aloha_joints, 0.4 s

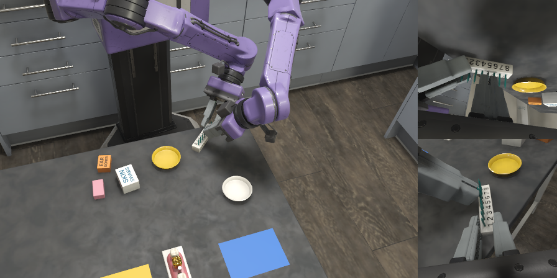R joints 116 -17 56 87 47 123 103, 472 4 842, 49 -65 -58, -79 -61 1, 21. L joints 108 5 52 56 133 103 37, 515 -18 871, -51 -40 -77, 61 -79 0, 2. Torso joints 625. Camera 1118 -359 1643, -57 32 -76, 44 90 5
[1.881, 0.091, 0.910, 0.972, 2.327, 1.793, 0.642, 0.02, 2.021, -0.293, 0.983, 1.518, 0.819, 2.148, 1.800, 0.22, 0.625]

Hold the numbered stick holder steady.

[1.871, 0.090, 0.909, 0.971, 2.327, 1.785, 0.642, 0.04, 2.021, -0.293, 0.982, 1.518, 0.819, 2.148, 1.800, 0.18, 0.625]
